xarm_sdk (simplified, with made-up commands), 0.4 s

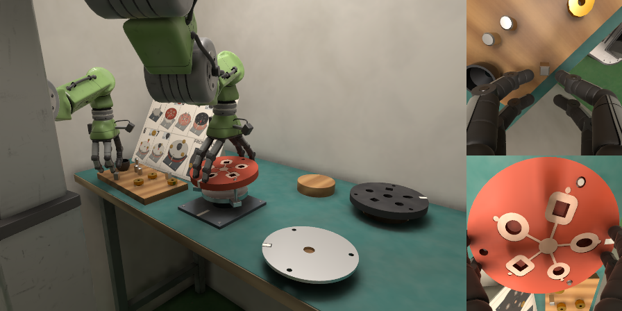R 388 -72 104, -1 2 -100, -98 21 1, 126, tips 19 -89 136, 18 85 140, -18 83 140, -18 -89 137. L 328 317 66, 0 0 -100, -88 -48 0, 26, tips 18 21 147, 18 -21 147, -18 -21 147, -18 21 147. Base. Camera -304 -528 406, 81 50 -30, 52 -85 -2
right.set_servo_cartesian([388.1, -72.4, 104.2, 179.3, 1.1, -102.2])
right.set_gripper_position(850)
right.move_thumb(18.7, -88.6, 136.3)
right.move_index(18.4, 84.5, 139.6)
right.move_middle(-18.4, 83.2, 140.1)
right.move_ring(-18.4, -88.7, 137.0)
left.set_servo_cartesian([328.4, 317.0, 65.9, 179.8, 0.0, -61.5])
left.set_gripper_position(173)
left.move_thumb(18.4, 20.7, 147.0)
left.move_index(18.4, -21.0, 146.7)
left.move_middle(-18.4, -21.0, 146.7)
left.move_ring(-18.4, 21.0, 146.7)
base.move(0.0, 0.0, 0.0)

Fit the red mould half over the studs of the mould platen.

right.set_servo_cartesian([382.1, -73.4, 66.7, 178.9, 0.8, -102.2])
right.move_thumb(18.5, -73.4, 143.5)
right.move_index(18.4, 64.1, 146.9)
right.move_middle(-18.4, 63.7, 146.7)
right.move_ring(-18.4, -64.7, 146.5)
left.set_servo_cartesian([328.2, 316.8, 66.1, 179.7, 0.0, -61.5])
left.set_gripper_position(172)
left.move_index(18.4, -21.0, 146.2)
left.move_middle(-18.4, -21.0, 146.2)
left.move_ring(-18.4, 21.0, 146.2)
base.move(-0.2, 0.0, 0.0)
